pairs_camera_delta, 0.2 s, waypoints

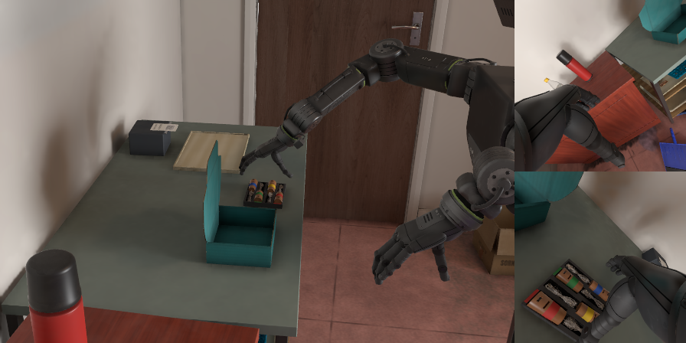R 23 13 1720, -2 91 42, -99 -7 10, 81, tips 13 -27 93, 18 105 94, 3 106 95, -11 105 92, -24 99 76. L 234 154 954, -2 91 42, 100 5 -6, 81, tips 13 10 103, 18 -89 104, 3 -90 105, -11 -90 102, -24 -88 86. Base. Camera 787, 2 -91 -42

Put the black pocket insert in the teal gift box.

R: position x=-2 y=+38 z=+5 rotation rx=-0.5 ry=-0.4 rz=-0.3 thumb thumb_x=+0 thumb_y=+1 thumb_z=+1 index index_x=+0 index_y=-3 index_z=+2 middle middle_x=+0 middle_y=-2 middle_z=+1 ring ring_x=+0 ring_y=-1 ring_z=+2 little little_x=+1 little_y=+0 little_z=+0 | L: position x=+0 y=+0 z=+0 | base forward=+0 left=+0 turn_left=+0.0
